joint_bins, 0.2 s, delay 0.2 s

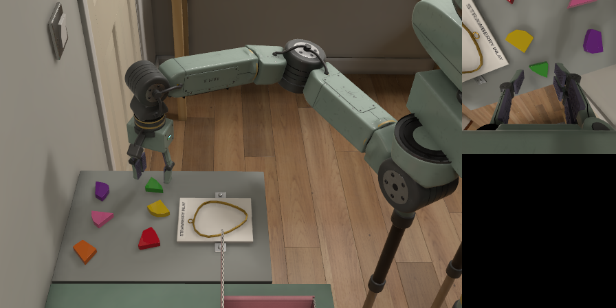R joints 75 96 -80 93 -84 99 -38, 703 -262 60, 2 -1 -100, 83 -56 3, 56. Torso joints 577. Base. Camera 763 621 942, -19 -70 -69, -97 24 2

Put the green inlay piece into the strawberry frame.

128 128 128 128 128 128 128 119 128 128 128 128
